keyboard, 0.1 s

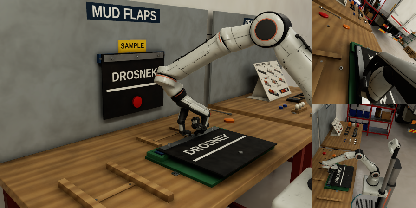R 161 416 1153, -2 100 0, 97 2 26, 3, tips 25 49 155, 25 83 157, 10 63 95, -14 58 83, -32 59 76. Base. Camera 460, 0 23 97, 100 -1 0

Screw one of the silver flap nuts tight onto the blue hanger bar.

> q12 x1
